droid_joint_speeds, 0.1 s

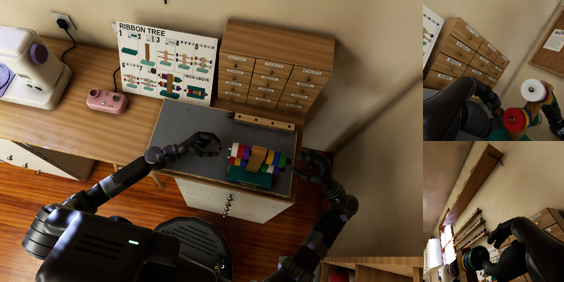R joints 21 25 9 62 138 -88 -43, 462 -272 208, -10 99 3, 69 5 72, 30, tips 15 25 124, 24 69 125, 6 69 125, -10 40 66, -21 39 60. L joints 8 25 -32 100 122 -17 -28, 437 0 136, 8 -98 -16, -94 -2 -35, 15, tips 16 -31 124, 24 -60 126, 7 -62 125, -10 -43 56, -22 -41 51. Torso joints 319. Base. Camera 100 -119 1059, 36 15 -92, 38 -93 0

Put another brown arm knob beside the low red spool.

[0.00, 0.00, 0.00, 0.00, 0.00, 0.00, 0.00, 0.69, 0.000, 0.000, 0.000, 0.000, 0.000, 0.000, 0.000, 0.000, 0.000, 0.000, 0.000, 0.000, 0.000, 0.000, 0.000, -0.35, -0.39, 0.22, 0.01, 0.10, -0.02, -0.22, 1.00, 0.000, 0.000, 0.000, 0.000, 0.000, 0.000, 0.000, 0.000, 0.000, 0.000, 0.000, 0.000, 0.000, 0.000, 0.000, 0.000, 0.000, 0.000, 0.00]
